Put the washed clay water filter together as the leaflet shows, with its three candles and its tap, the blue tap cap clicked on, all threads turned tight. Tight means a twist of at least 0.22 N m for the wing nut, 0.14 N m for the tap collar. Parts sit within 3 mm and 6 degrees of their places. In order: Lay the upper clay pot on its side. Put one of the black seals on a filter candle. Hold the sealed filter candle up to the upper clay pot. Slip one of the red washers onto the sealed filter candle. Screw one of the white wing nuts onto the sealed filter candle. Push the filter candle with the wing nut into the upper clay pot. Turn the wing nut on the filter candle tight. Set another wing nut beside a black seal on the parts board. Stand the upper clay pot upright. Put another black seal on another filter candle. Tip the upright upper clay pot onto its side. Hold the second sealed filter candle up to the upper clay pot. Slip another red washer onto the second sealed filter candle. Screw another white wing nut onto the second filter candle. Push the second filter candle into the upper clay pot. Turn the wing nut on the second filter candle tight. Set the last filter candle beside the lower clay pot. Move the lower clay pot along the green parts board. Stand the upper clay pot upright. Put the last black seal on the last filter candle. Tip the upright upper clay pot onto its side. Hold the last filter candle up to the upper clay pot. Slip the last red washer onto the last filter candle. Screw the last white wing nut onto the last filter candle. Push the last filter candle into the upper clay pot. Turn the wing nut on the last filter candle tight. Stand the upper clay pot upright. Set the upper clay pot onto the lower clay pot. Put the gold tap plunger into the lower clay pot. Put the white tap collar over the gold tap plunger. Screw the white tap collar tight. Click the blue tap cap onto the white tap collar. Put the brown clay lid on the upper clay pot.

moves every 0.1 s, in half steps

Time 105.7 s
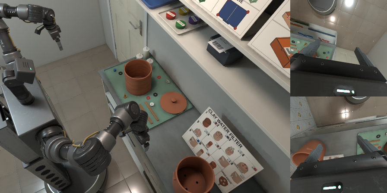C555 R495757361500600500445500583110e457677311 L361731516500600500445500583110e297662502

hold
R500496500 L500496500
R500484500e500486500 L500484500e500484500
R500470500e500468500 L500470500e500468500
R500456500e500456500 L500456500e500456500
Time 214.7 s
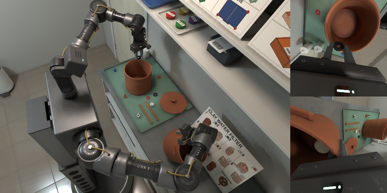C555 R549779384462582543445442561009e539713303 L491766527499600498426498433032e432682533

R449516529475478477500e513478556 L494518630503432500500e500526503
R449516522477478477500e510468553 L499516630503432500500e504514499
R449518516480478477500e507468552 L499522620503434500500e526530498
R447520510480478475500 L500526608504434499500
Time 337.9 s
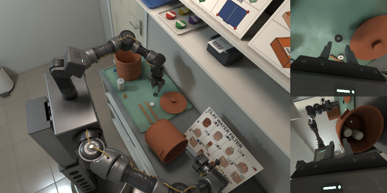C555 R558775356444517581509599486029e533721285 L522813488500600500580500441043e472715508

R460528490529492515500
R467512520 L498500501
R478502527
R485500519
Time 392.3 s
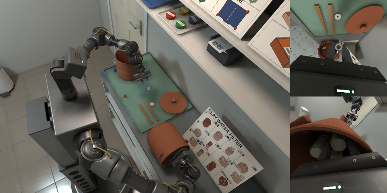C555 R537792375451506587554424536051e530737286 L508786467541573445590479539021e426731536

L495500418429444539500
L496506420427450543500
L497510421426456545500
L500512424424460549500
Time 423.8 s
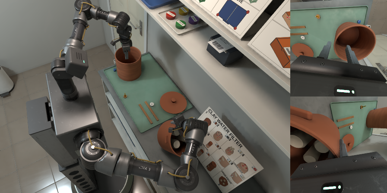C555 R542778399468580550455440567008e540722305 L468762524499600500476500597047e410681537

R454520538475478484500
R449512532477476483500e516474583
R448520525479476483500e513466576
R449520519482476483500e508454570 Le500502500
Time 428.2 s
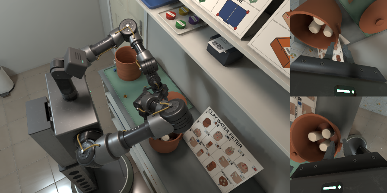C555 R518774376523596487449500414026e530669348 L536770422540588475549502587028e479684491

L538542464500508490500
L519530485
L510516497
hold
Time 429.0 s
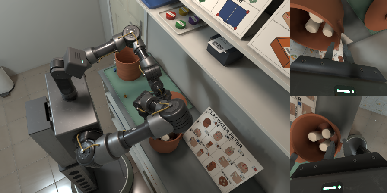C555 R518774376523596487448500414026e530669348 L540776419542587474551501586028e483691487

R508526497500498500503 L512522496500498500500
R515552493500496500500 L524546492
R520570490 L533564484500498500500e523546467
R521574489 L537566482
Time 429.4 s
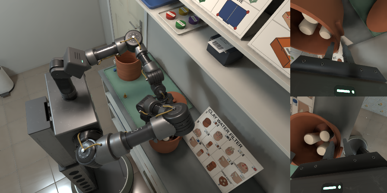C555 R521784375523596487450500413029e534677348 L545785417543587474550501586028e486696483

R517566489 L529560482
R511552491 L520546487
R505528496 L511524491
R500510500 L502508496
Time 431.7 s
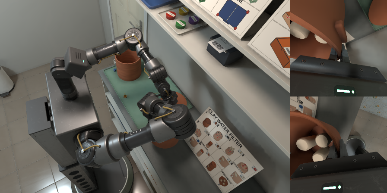C555 R522773374521597486450499413009e532669342 L548773414542587474550501586010e486690480

R486406498e460424470 L488404501e480436503
R482404499e457426467 L484402502e477436503
R479402499e452426464 L481400502e476436501
R479402499e449430463 L481400502e474438500
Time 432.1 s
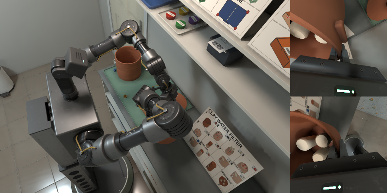C555 R519754373521597486450498413009e524656336 L545754414542587474550502586010e482678480

R480402497e448434462 L483400501e473438498
R483406498e450440461 L486404501e472440496
R486420498e454450467 L488418501e475450497
R487438500e463464475 L490436503e480464497
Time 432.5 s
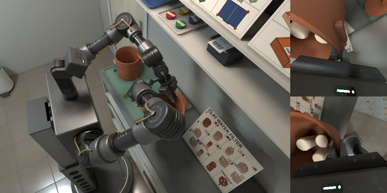C555 R517738373522597486450499413009e516645329 L542738413542587474551501586010e477668480

R490462500e478480484 L492460503e489478499
Re488490491 Le493488498
R496490501503500498500e494494492
Re495494494
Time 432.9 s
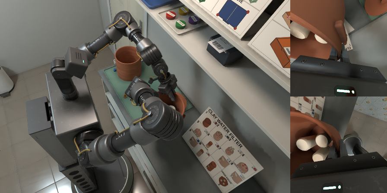C555 R517736373522597486450499413009e514643327 L542736413542587474550501586010e476665480

hold
B500500503
B500500510
B500500521
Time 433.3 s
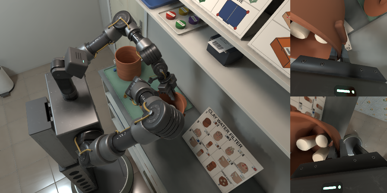C555 R517736374522597487452499412009e514642329 L541736415542587475549501587010e475665481

R495488504 B500500532
R495488506 L497488510 B500500543
L496488511 B500500552
R492488506 B500500561
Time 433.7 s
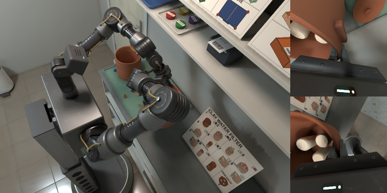C555 R517736390524597490464499407009e520642342 L536736433545587481537501593010e462665488

B500500568
L494488505 B500500574
B500500577
B500500580
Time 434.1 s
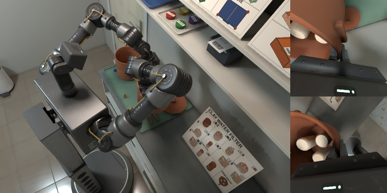C555 R512736414525597495486499401009e525642367 L521736461548587492515501599010e438665497

B500500580
B500500579
B500500576
B500500572
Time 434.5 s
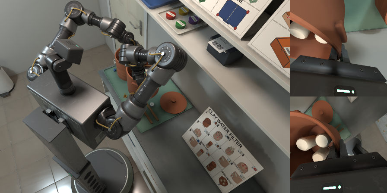C555 R501736437526597501509499400009e525642395 L499736485549587503492501600010e409665501

B500500567
B500500559
B500500551
B500500542
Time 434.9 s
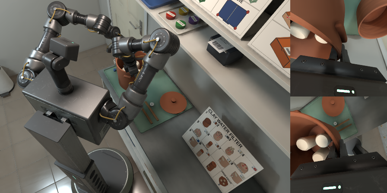C555 R490736452525597506526499403009e520642416 L479736499548587511475501597010e387665500

B500500532
R500488493 L500488497 B500500521
Re501496489 B500500509
R501488492 L502488496
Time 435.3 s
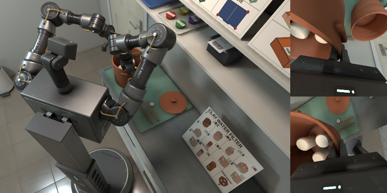C555 R486736457525597507531499405009e518643424 L473736503547587514470501595010e379665498

hold
hold
hold
hold
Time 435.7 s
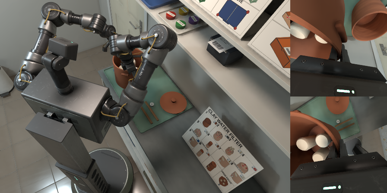C555 R487736456525597507531499405009e518643423 L474736502547587514470501595010e380665498

R493488513500498500500e488494501 L490490513500498500500
R493488533e475488504 L489490531
R495488556502496499500e471494515 L486490554502496499500
R495490569503494498500e471502525 L484488568503494498500
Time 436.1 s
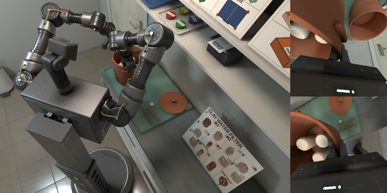C555 R486736464525597506533498406009e515642425 L473736510547587514468502595010e378667499

R493490576503494500500e473508531 L482488572503494500500
R493488576503494500500e473510531 L480488573503494500500
R493488573503494500500e470512533 L484486571503494500500
R494488570504494499500e467512533 L484486568503494500500
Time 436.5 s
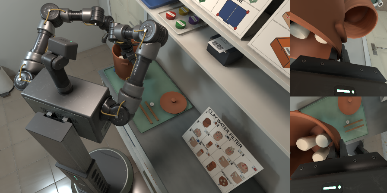C555 R485736480524597507537498407009e509645432 L470736525546587516464502593010e376669501

R495488572503494500500e464512532 L484486568503494500500
R495488572502494499500e462512532 L482488569502492499500
R493488573502494499500e458514535 L482488569502492499500
R493490573503494498500e458516535 L481488570504492499500
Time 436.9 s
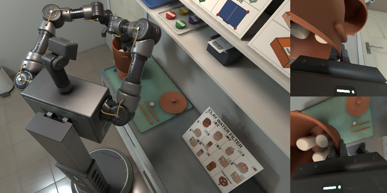C555 R484736496524597508541498409009e502648439 L467736540545587518460502592010e377671502

R493490573504494499500e456518534 L482488569504492499500
R494488570503494500500e451520535 L484488568503494500500
R495486572502494499500 L484486568503494500500
R495486572502494499500 L484486568503492500500
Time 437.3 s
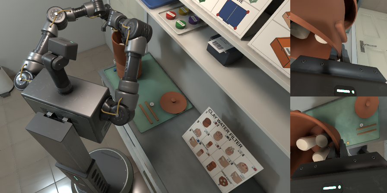C555 R483736511523597510545498411009e493653447 L464736555545587520456502590010e381674502

R495488572503494498500 L482488569503492500500
R492490569503494498500 L483490566503492500500
R495500549503496498500 L485500547504494499500
R498510527 L491510525
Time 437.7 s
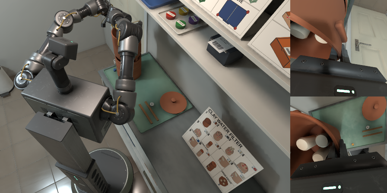C555 R482738525523597511548498412009e482660454 L461738568544587522453502588010e389679501

R499512506 L495512504503496500500
R501506494 L497506492
L497496490
R497488490
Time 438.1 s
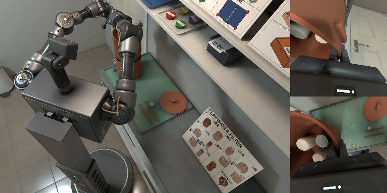C555 R483741525523597511549498413009e482663456 L462741568544587522452502588010e389682502

hold
hold
hold
hold
hold
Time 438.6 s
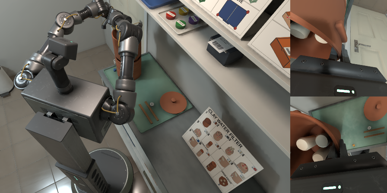C555 R483741525523597511548498413009e482663456 L461741568544587522452502588010e389682502

R496486488 L494484489
R495484486 L493482488
R493484485 L493482488
hold
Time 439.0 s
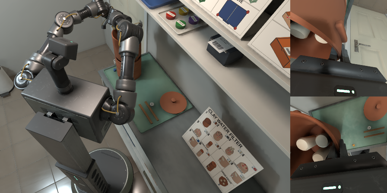C555 R482741525523597511548499413009e483662455 L461740567544587523452501588010e388681502

L494486492
L495486494501498502500
hold
L495488494
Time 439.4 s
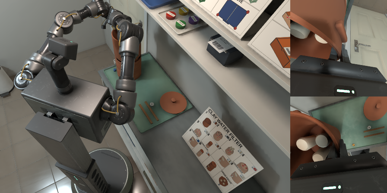C555 R482741525523597511548499412009e483662455 L461740567544587522452501588010e388681502

R498490491 L495490494
R497494490 L494494492
R495496491 L494496492
R497498492 L495498494
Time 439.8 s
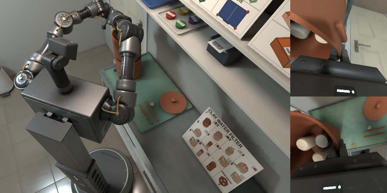C555 R482742524523597511548499412009e483663455 L461741567544587523452501588010e388681502

R498500491 L495500494
R498500491 L495500494
R497500490 L494500492
R497498490 L494498492
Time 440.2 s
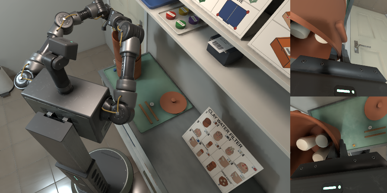C555 R482744525523597512548499412009e484664456 L461744568544587523452501588010e387683503

R497500490 L494500492
R499500488 L495502491
R499500488 L495500491
R499498488 L495500491
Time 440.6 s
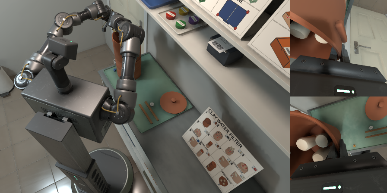C555 R482747525523597512549499413009e485665457 L461746568544587523452501588010e387684504

R497498487 L495500491
R497498487 L495500491
R497498490 L495502491
R497488492500500500500 L495490494501498502500
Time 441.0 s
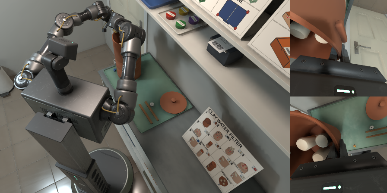C555 R482747525523597513548500413009e486665457 L461747567543587524452500588010e387684504

R497486492499500498500 L495490494500498500500
hold
R495488491
hold
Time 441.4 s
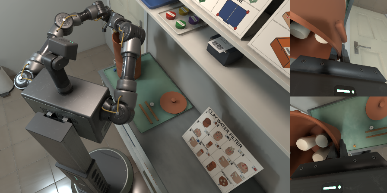C555 R482747525523597512549500413009e485665457 L461747568544587523452500588010e387684504

hold
L497488492
hold
hold
hold
L497488492501498502500
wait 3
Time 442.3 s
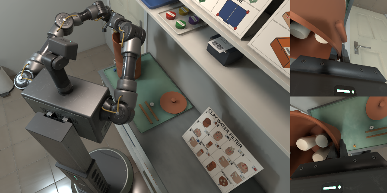C555 R482747525523597512549500413009e486665457 L461747568543587523452500588010e387684503

R495488491499502498517 L495488494501498502516
R497496492499500498500 L497494492500500500500
hold
hold
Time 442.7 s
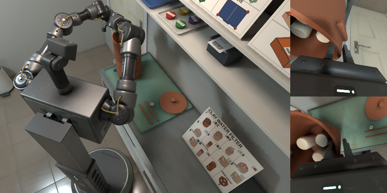C555 R482746524523596513549500413026e485665457 L461745566544587523453500588026e387684503

hold
R499486498 L492490499497500500500
R491454492 L477462490
R481416479500496500500 L459426476500504500500
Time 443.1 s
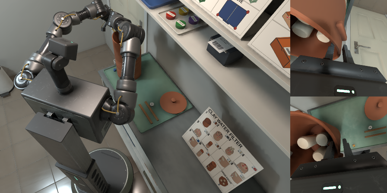C555 R482743524523597512549499413026e484663456 L460743566544587522452501588026e384682504

R478392464502492499500 L445404461504512502500
R492392440501484492500 L436406446512530506500
R517410417499476483500 L436426430519554508500
R538430398495470476500 L445458421526572510500e397442488
